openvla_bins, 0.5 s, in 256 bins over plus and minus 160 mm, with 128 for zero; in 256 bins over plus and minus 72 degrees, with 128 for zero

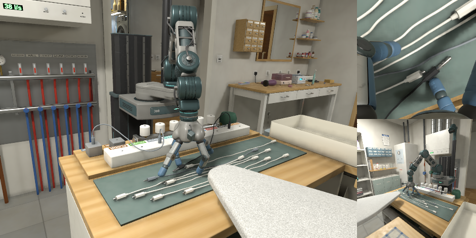R 35 157 804, 1 97 23, -73 -15 67, 70, tips 0 -44 157, 124 0 138, 0 45 158, -124 0 138. Base. Camera 1180, 4 -96 -28

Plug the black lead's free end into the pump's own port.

126 116 127 128 128 128 111 128 128 128 128 128 128 128 128 128 128 128 128 128 128 128
